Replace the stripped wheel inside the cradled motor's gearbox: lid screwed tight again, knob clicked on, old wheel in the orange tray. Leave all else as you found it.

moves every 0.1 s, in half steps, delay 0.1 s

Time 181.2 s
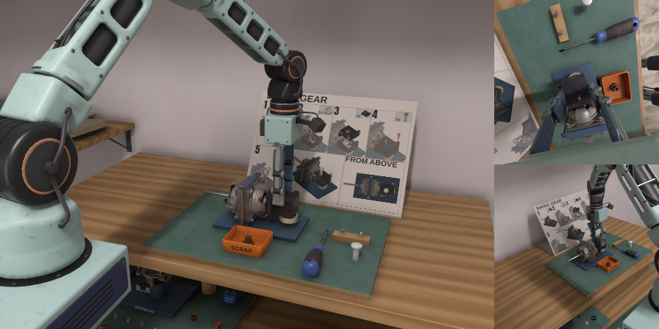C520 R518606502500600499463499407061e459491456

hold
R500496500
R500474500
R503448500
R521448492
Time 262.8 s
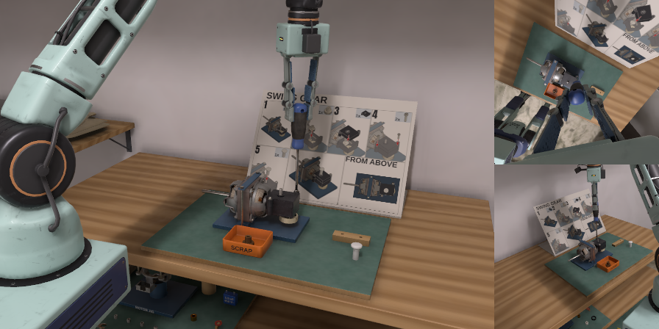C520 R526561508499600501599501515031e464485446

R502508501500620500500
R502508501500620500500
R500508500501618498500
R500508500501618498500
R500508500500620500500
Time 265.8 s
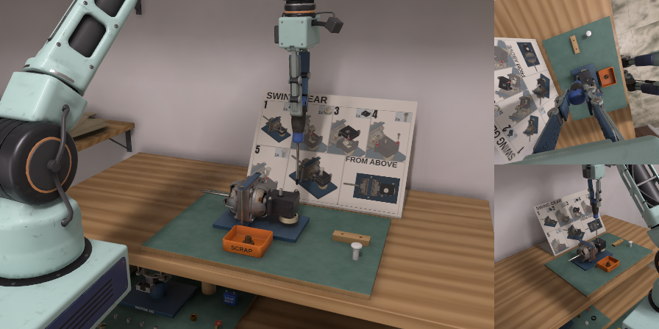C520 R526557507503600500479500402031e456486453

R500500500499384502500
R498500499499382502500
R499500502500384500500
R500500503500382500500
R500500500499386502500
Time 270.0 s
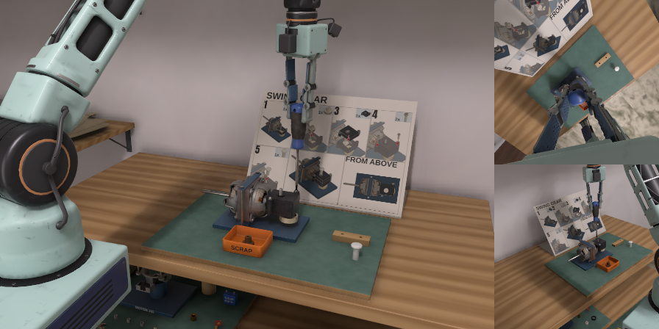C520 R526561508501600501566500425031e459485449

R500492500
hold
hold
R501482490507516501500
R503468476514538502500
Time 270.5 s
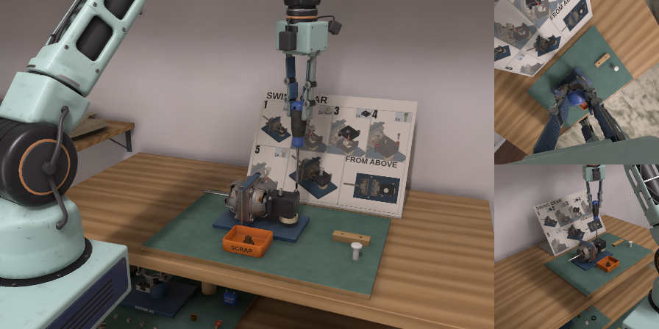C520 R526559508501600502565501424031e459484448

R506478460523560501500
R508502451529578504500
R509516447532586506500
R509516447532586509500
R509514447533584513500
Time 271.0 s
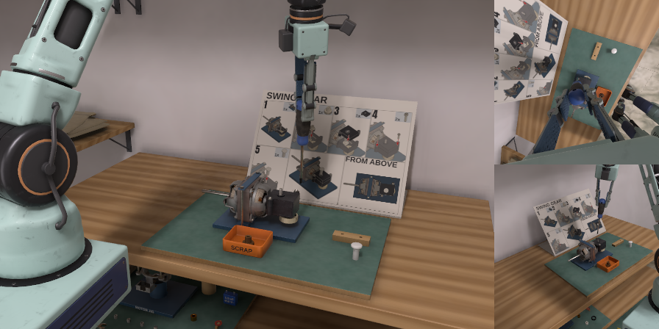C520 R528558496506597525505524403031e450472432

R508518446535584518500
R509538444537580524500
R511558445539576531500
R509568447541576536500
R508570446541574538500
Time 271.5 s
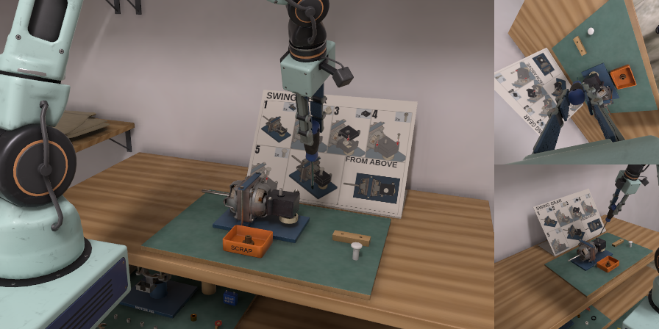C520 R530569482514586550432545442031e448468421

R508570446541570541500
R509572447543568545500
R509572447544564547500
R508570448544560547500
R506570463531544535500e577544512
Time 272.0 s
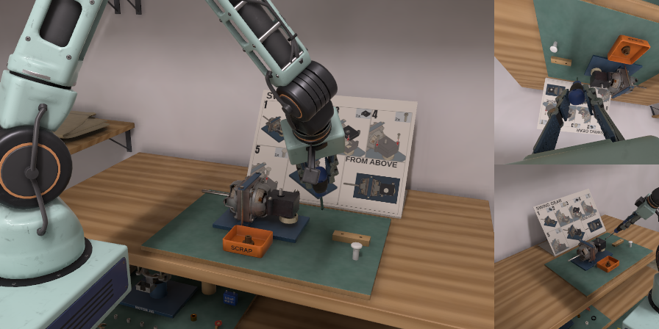C520 R532588467520568571402517512031e465474420

R504572477517526520500e569546518
R497570482506510508500e558544513
R494566473
R491566471
R491570474
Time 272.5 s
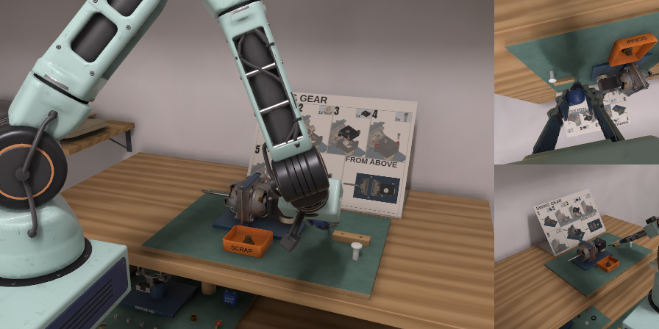C520 R532606460524561576404500529031e482487422

R492564479
R493556486
R495550490
R497540495
R498524496
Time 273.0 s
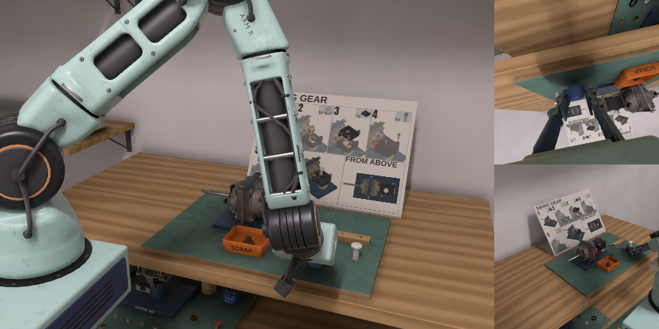C520 R531621455525560576405501530031e492498422

hold
hold
R500500500500500500500
hold
hold
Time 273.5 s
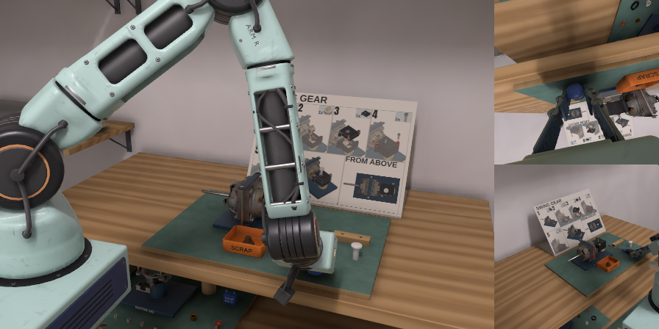C520 R531623455525559577405501530031e493499422

hold
R500500500500500500500
hold
hold
hold
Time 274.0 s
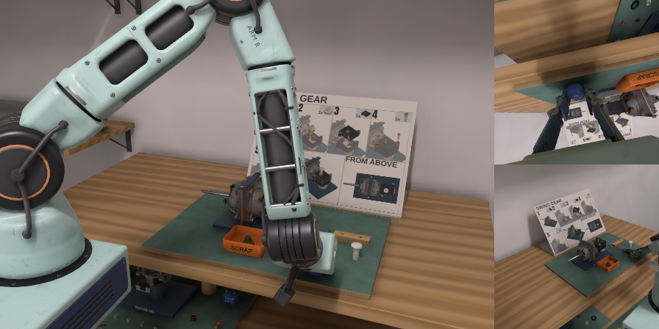C520 R531623455525560576405501530031e493498422

R500500500500500500511
hold
hold
hold
R500494500497500500500
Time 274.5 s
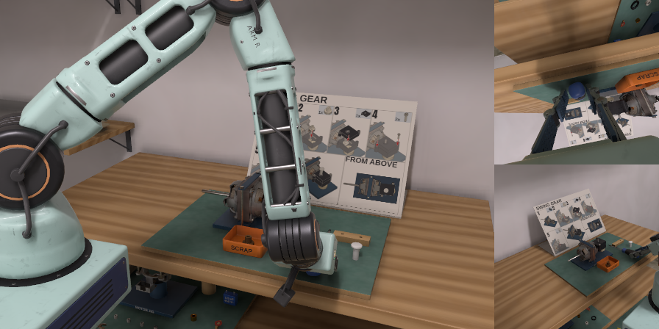C520 R531623455525560576405501530042e493498422

R500474500496500502500
R502452501493496499500
R509446505483484493500
R518454513472470486500
R528474519463460481500
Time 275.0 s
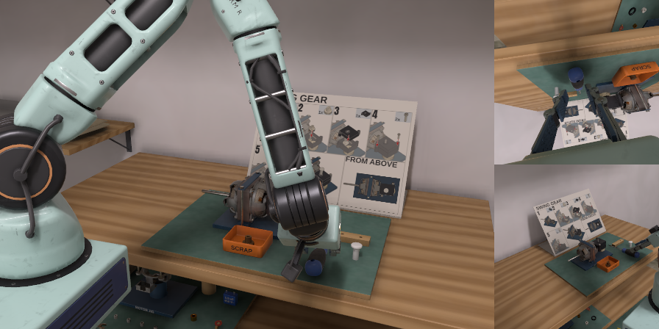C520 R533612456519568570402509518042e481487424

R533488521457454476500
R533494521454450473500
R534494522453448475500
R534498522455448479500
R534500522456444483500
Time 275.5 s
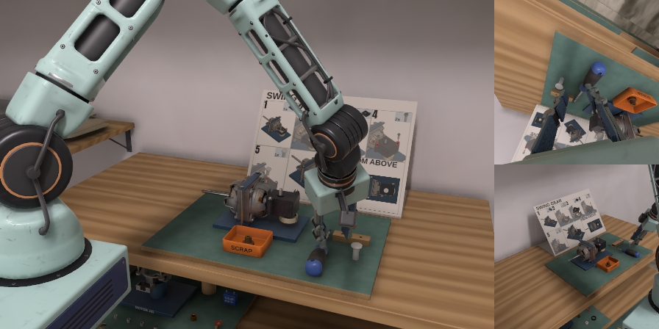C520 R542610462510590543411527464042e473486436

R533502523458442487500
R533506523460440491500
R533508521460438497500
R531508519462440498500e511562560
R525506517469452499500
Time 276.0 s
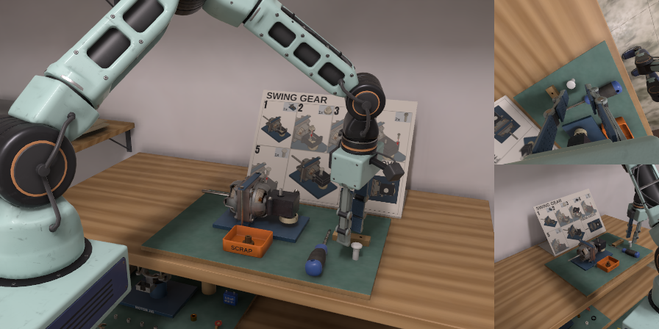C520 R551612467500600510448509415042e474499452

R518504513477464499500
R510502504489482498500
hold
hold
hold
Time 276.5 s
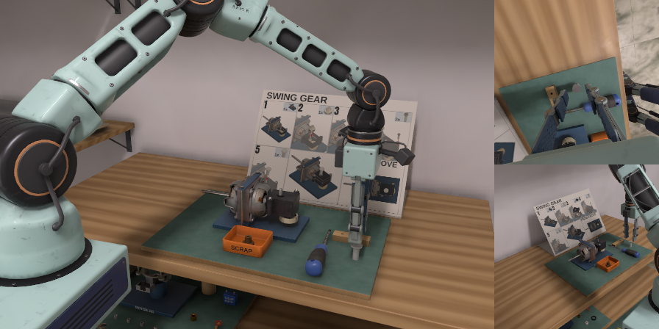C520 R553612469501600499463499407042e475504456

R500514500
R498528499
R498532499
R500526500
R500516500
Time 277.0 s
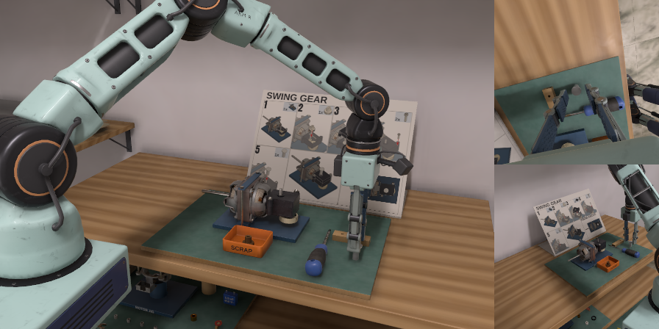C520 R553618469500600499463500407042e476506457

hold
hold
hold
R500500500500500500460
R500500500500500500460
R500500500500500500460
